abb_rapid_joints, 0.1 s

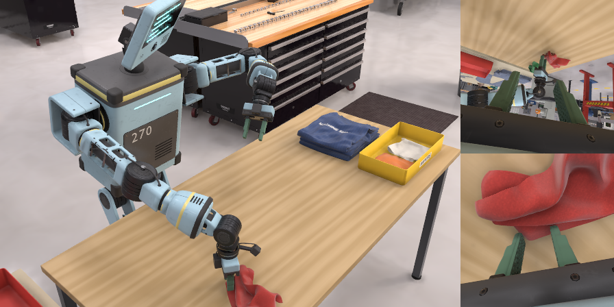R joints 87 7 -102 29 -84 71 -30, 617 -179 32, -1 0 -100, 79 -61 -1, 38. L joints 108 82 -95 128 -66 48 149, 384 232 300, 27 -69 -67, 93 36 0, 50. Torso joints 504. Base. Camera 1349 -973 1138, -57 64 -51, 75 66 -2
T_ROB_R: MoveAbsJ [86.8,7.0,-102.4,29.1,-84.4,71.3,-29.7], vmax, fine, tool0;
T_ROB_R: g_MoveTo 37.7;
T_ROB_L: MoveAbsJ [108.0,81.8,-95.0,128.1,-65.6,47.6,148.9], vmax, fine, tool0;
T_ROB_L: g_MoveTo 50.0;
Set_torso [503.8];
Set_base [0.0,0.0,0.0];

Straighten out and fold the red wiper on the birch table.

T_ROB_R: MoveAbsJ [86.6,6.7,-102.4,28.5,-84.3,71.1,-30.0], vmax, fine, tool0;
Set_base [0.0,0.1,0.0];
